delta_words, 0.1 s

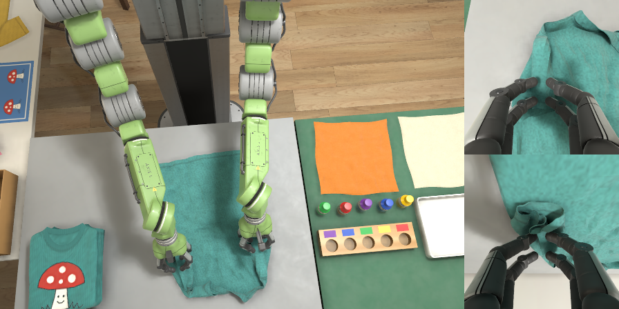R -162 1150 41, 8 91 -42, 99 -1 17, 12, tips 18 -14 147, 18 14 147, -18 14 146, -18 -14 146. L 76 1149 97, 7 91 -41, -99 0 -17, 12, tips 18 14 146, 18 -14 147, -18 -14 146, -18 14 147. Base. Camera 1179, 0 95 32, 100 0 0

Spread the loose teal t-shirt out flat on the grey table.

R left 4 near 1 open 1t500500500i500500500m500500500r500500500 L right 5 down 1 open 1t500500500i500499500m500500500r500500500 B500500500
